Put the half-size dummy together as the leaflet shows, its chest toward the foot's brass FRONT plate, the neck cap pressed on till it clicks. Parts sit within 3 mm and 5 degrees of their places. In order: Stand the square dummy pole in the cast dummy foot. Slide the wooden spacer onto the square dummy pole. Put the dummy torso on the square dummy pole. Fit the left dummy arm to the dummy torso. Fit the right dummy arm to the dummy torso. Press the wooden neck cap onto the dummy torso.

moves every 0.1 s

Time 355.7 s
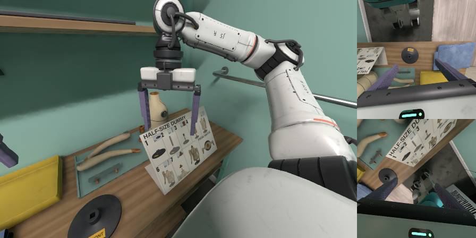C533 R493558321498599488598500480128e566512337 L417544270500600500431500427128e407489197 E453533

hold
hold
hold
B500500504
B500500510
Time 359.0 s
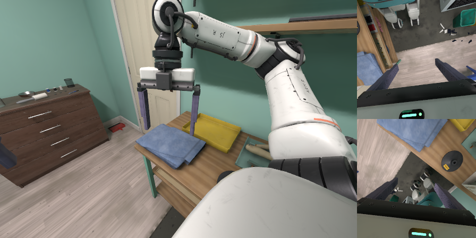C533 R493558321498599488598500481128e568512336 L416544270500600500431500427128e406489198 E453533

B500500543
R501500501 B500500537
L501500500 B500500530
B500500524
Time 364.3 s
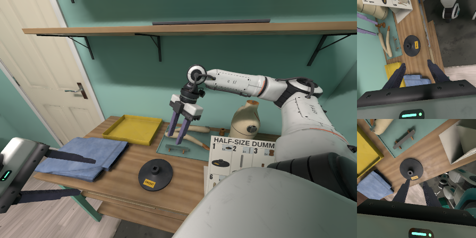C533 R495589344469594487559508420046e587534333 L430588304536580547477557421075e391517200 E453533

R502524523498516504500 L507530525511494488500e492534505
R502525524497516504500 L507530525511494487500e493538504
R502526525497517505500 L507529525511494487500
R503527525498517505500 L506528524510495486500
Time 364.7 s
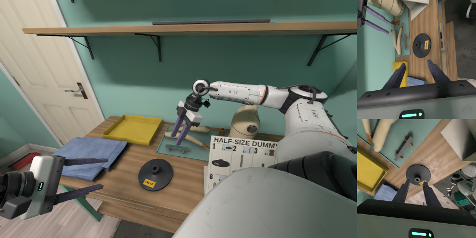C533 R496600355461592492537508407046e591539330 L433601315546564562496571429075e388534202 E453533

R505527526498517504500 L506528524510495486500
R505528526497517504500 L505528524511495486500
R506530526498517504500 L504527523511495486500
R508532526498517504500 L504527522510495486500
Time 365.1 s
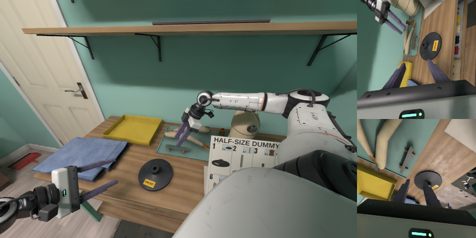C533 R498611365455589498514505401046e593541329 L435612324552546572514578440075e390561203 E453533

R509533526498517504500 L504526522509496486500
R511535526498517505500 L503526522509496486500
R512535524498516504500 L502525520508496486500
R511531520498513503500 L502522517507496488500
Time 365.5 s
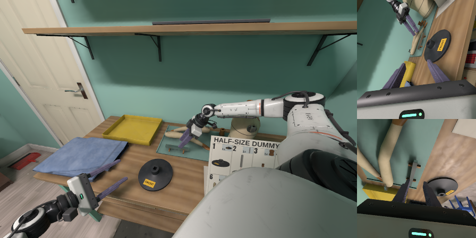C533 R504628377450586508487501401046e593543329 L437624334556522580537580452075e404586207 E453533

R508524516499510503500 L501516513506497491500
R505514509500506501500 L501509507503498495500
R502504503500502500500 L501502502501499498500
L500500500
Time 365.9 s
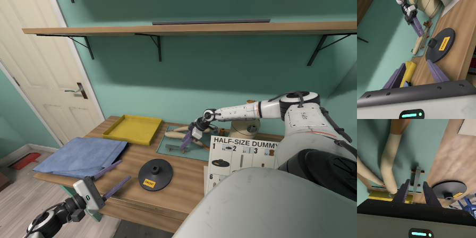C533 R505633381449585511479500402046e592543330 L437627336555515582543579456075e412592211 E453533

hold
R499500500
R496505501
R493512502
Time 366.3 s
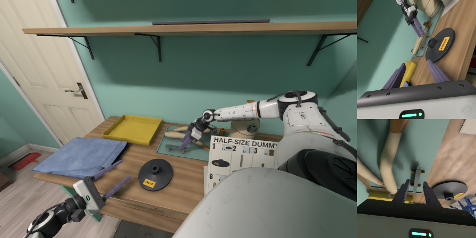C533 R504634381449585511479500402046e591543331 L437628336555515582543579456075e412592211 E453533

R490517502
R489518502
R490516502
R492513502e489505505
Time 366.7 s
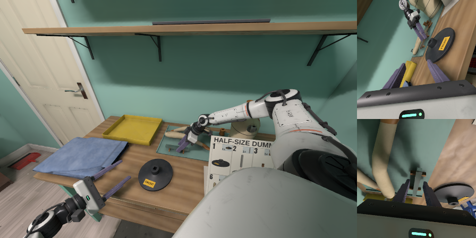C533 R500642382449585510480499402046e584543335 L437628336555515582543579456075e412592211 E453533

R494510501
R496507501
R497503501
hold
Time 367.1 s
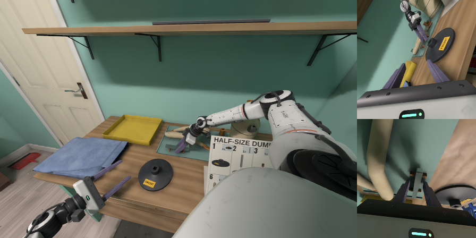C533 R498644382449585510479500402046e581544336 L437627336555515582543579456075e412592211 E453533

hold
R500500500500500500460
R500500500500500500460
R500500500500500500460
hold
R500500500500500500460
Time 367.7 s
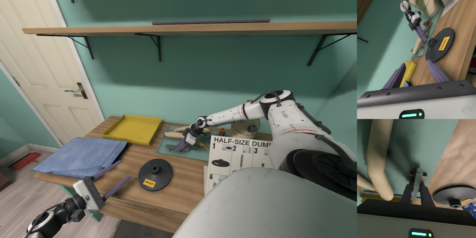C533 R498644382449585510479500402023e581544336 L437627336555515582543579456075e412592211 E453533

R500500500500500500477
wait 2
R500498500
R501493500
R502486501501498499500
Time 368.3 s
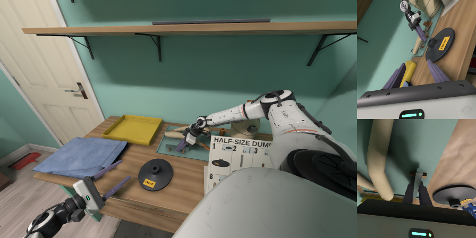C533 R498644382449585510480500402016e582544336 L437628336555515582543579456075e412592211 E453533

R505479502503496496500
R509474503504493494500
R514473504506491491500
R516474504507489489500
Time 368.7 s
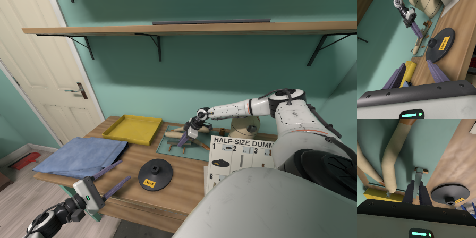C533 R502634383456589511490507401016e586542334 L437627336555515582543579456075e412592211 E453533

R514474504507488489500
R513475503507488489500
R511476502508488488500
R509477500508489488500
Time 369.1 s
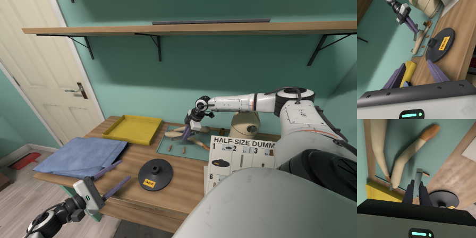C533 R509623385470594515510519402016e588541332 L437627336555515582543579456075e412592211 E453533

R506478498508489488500
R505480497508488488500
R502481496508488488500
R500482495508489488500
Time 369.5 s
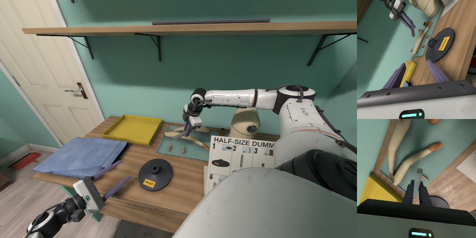C533 R511614383485596523531526409016e587539333 L437627336555515582543579456075e412592211 E453533

R497483494509489488500
R495484492508489488500
R493486490508490488500
R491487489509490488500e484490508
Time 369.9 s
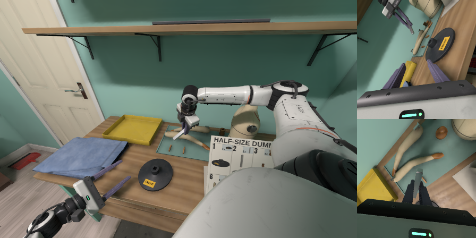C533 R509607380498594534550530419016e582536336 L437627336555515582543579456075e412592211 E453533

R489489487509490488500e480488509
R487491485509490488500e474488510
R485493484509490487500 L500500500
R483494483508490487500
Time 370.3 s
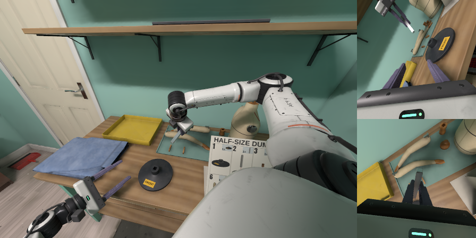C533 R503604374510587548568529433016e571531340 L437628336555515582543579456075e412592211 E453533

R480496481508491487500
R478498479509491487500
R475501477509491487500
R474503476509492487500e439494502
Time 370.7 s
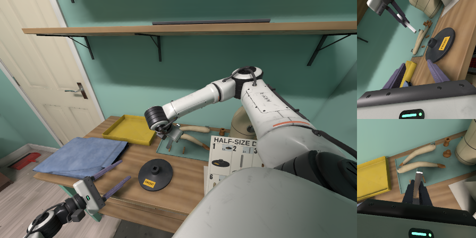C533 R495603366518579559580523445016e550528344 L437628336555515582543579456075e412592211 E453533

R472505475509492487500e435499497
R470508474508492487500e433505491
R470511473508493486500e431509484
R470513473508493486500
